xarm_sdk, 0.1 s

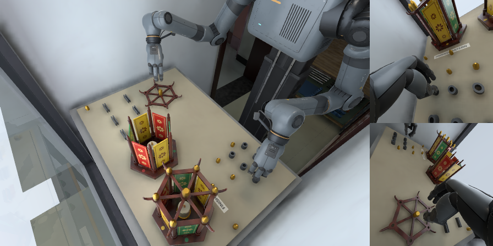R 461 -299 147, -1 0 -100, 56 83 0, 35, tips 16 21 124, 26 73 125, 6 73 125, -13 40 66. L 422 274 86, -1 -1 -100, -90 -43 1, 13, tips 16 -32 123, 25 -62 124, 6 -62 125, -13 -40 66. Base. Camera 827 353 748, -39 -47 -79, -80 60 4
right.set_servo_cartesian([461.1, -298.7, 147.2, -179.8, -0.5, 145.6])
right.set_gripper_position(314)
right.move_thumb(16.4, 20.8, 123.8)
right.move_index(25.9, 72.9, 125.3)
right.move_middle(5.6, 72.7, 124.7)
right.move_ring(-13.1, 40.4, 66.2)
left.set_servo_cartesian([421.7, 273.6, 85.9, 179.5, -0.3, -64.8])
left.set_gripper_position(119)
left.move_thumb(16.5, -31.7, 123.4)
left.move_index(24.8, -61.7, 124.2)
left.move_middle(5.6, -61.6, 124.9)
left.move_ring(-13.1, -40.3, 66.4)
base.move(0.0, 0.0, 0.0)

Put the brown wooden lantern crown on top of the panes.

right.set_servo_cartesian([461.3, -298.8, 108.5, -179.8, -0.4, 145.6])
right.set_gripper_position(315)
right.move_thumb(16.5, 20.6, 123.8)
right.move_index(25.9, 72.9, 125.2)
right.move_middle(5.6, 72.8, 124.7)
right.move_ring(-13.2, 40.4, 66.3)
left.set_servo_cartesian([421.8, 273.6, 85.9, 179.5, -0.3, -64.8])
left.move_thumb(16.6, -32.0, 123.5)
left.move_index(24.6, -61.3, 124.2)
left.move_middle(5.6, -61.7, 124.4)
left.move_ring(-13.2, -40.3, 66.6)
